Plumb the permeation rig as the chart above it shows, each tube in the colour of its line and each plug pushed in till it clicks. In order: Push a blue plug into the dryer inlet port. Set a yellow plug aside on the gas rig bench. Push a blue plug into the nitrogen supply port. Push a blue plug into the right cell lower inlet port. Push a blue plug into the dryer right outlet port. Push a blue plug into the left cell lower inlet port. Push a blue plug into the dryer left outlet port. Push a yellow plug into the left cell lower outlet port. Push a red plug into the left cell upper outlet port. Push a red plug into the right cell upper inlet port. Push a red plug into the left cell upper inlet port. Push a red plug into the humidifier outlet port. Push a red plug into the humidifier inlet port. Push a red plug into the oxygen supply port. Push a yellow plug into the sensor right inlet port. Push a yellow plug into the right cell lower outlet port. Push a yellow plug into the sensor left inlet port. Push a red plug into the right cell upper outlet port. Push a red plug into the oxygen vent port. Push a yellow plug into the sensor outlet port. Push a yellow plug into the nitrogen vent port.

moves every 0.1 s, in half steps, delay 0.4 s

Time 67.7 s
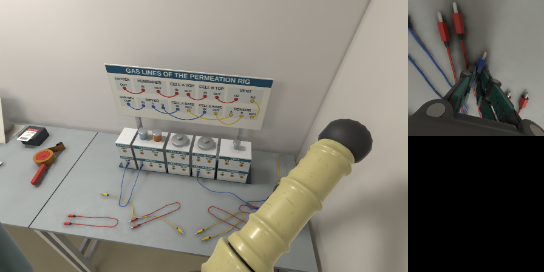C543 R592769387495600503437499422013e591597349

R482462504501494498500e489468492
R466452510501488498500
R443450517498480499500
R423454520498472499500
R408460527498466499500
R403466528498464499500
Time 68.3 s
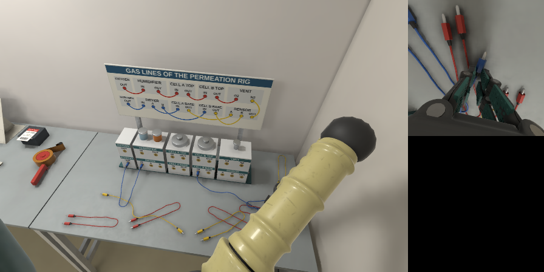C543 R591766387495600504437500422013e590593347

R399472525500464500500e458484526
R399476522500464500500e459488525
R398482517500462500500e454492528
R398490514500462500500e446492532
R403496510500464500500e440494535
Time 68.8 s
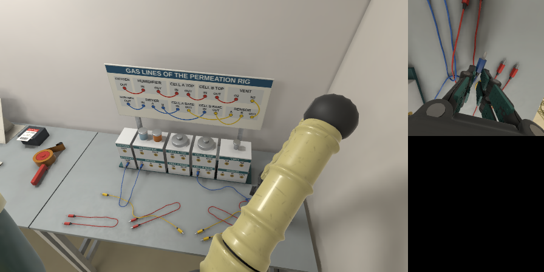C543 R571754394496600501462500408013e574581355

R404498506500464500500
R398496504500462500500
R392494502500462500500
R392494502500464500500e427496528
R395494505502464501500e431498523
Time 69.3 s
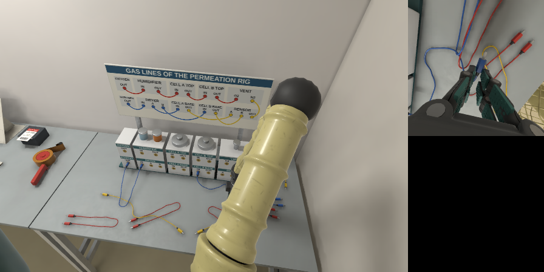C543 R542750399497600500496500400013e557577365

R400496504502464501500e430498521
R403498503500462500500e434500519
R399496505500462500500e435502517
R396496506500464500500e439504515
R399496505502464501500e443506513
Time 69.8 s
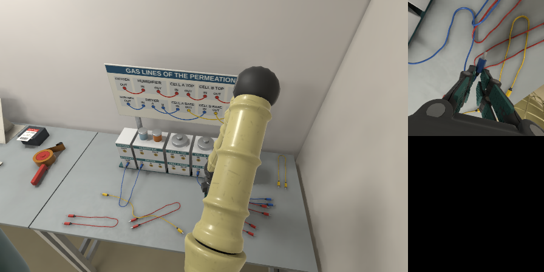C543 R514749401498600499531500405013e534575374

R402496508502462501500e449506512
R406498513503464500500e458512514
R410500518501464498500e468518513
R416504530500462500500
R421506546502462501500
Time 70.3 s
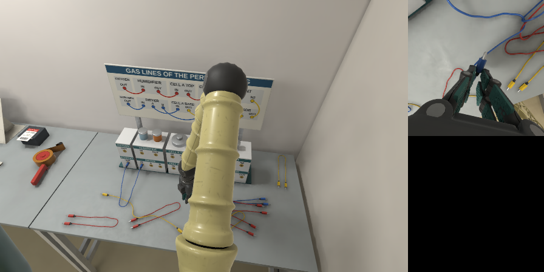C543 R486748403499600498562500422013e515576379

R432510562502464501500
R439516569502464501500e510558530
R440518575502464501500e509564532
R444516576502466501500e500562527
R450516575504468501500e495558524
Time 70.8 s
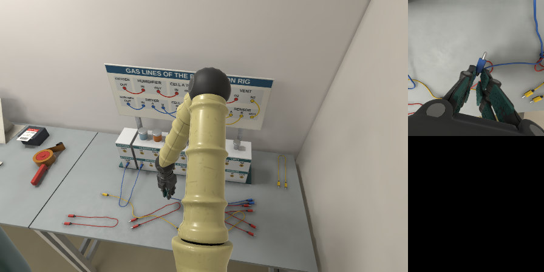C543 R464749409500600499584499446013e507582384

R461516570504474501500
R478512561502484501500
R490512550502490501500
R498508536
R500504520
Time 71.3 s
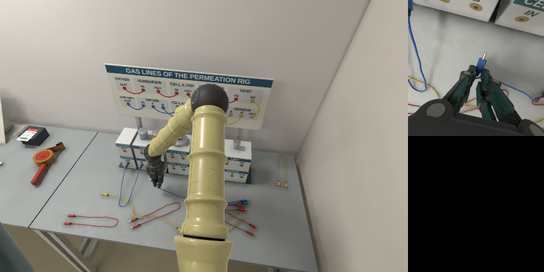C543 R447754431501600499598499480013e508599392

R501500508
hold
hold
hold
hold
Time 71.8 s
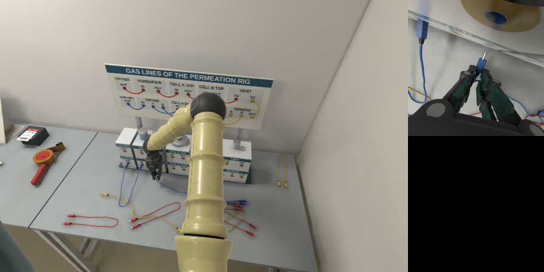C543 R444756443500600500599500489013e507608394

R498500499
hold
hold
hold
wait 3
R500500507
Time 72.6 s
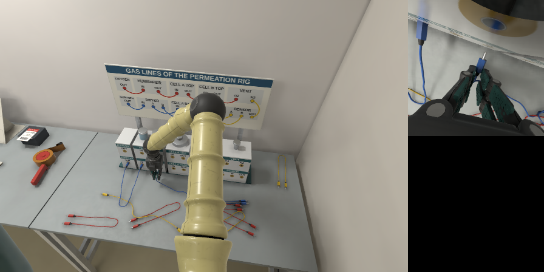C543 R444756443500600500599500489013e507608394

R501500516
R503500517
R502500514503500500500
R502498511507500500500e496496499
R501498508510500500500e490488497
R502498511508500499500
R501496513506500499514
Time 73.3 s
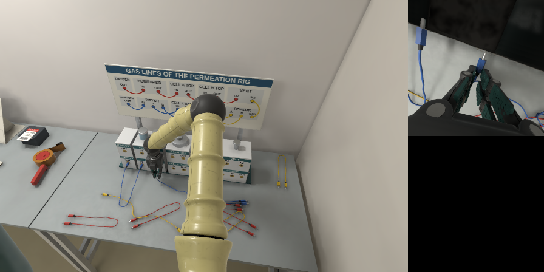C543 R444757445500600500599500489013e508609395

R500496510503500500508
hold
hold
hold
R498500499
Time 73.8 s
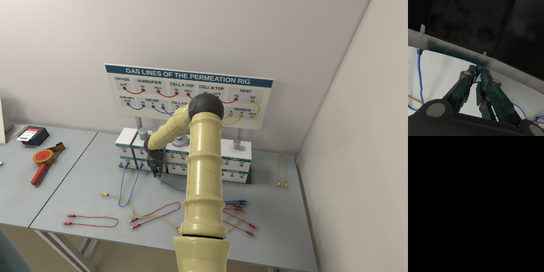C543 R445757448501600505599500489017e506608395

hold
hold
R500500497
R496502482494506501500
R494504471489510502500
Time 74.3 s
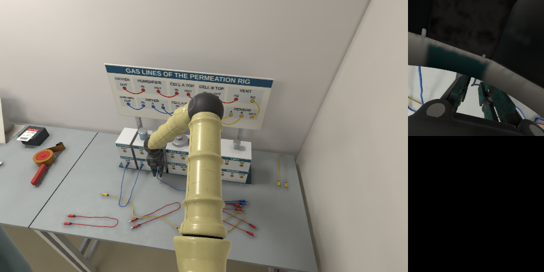C543 R445756448501600506599500489022e506608395

R497502478492506501500
hold
hold
R498500499498500499488
hold
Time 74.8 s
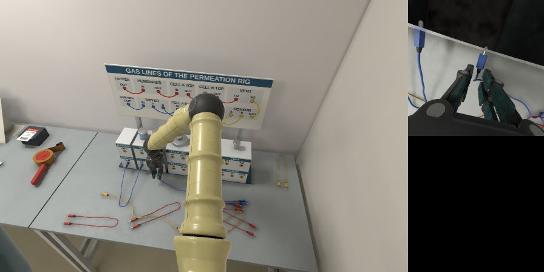C543 R444757444500600501599500484022e506608395

R498500499500500500500
hold
R500498500
R501498508e510510503
R503498517e512514504
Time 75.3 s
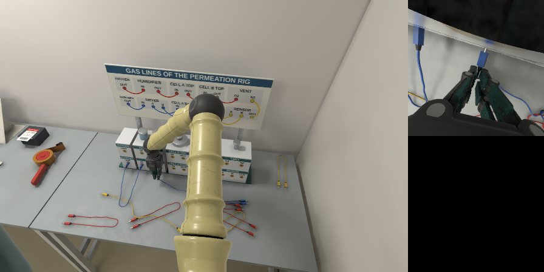C543 R444757444500600500599500484009e506609395

R503500522e506510502
R504500525
R503500522502500501497
hold
R501502506
R501502498503502500518
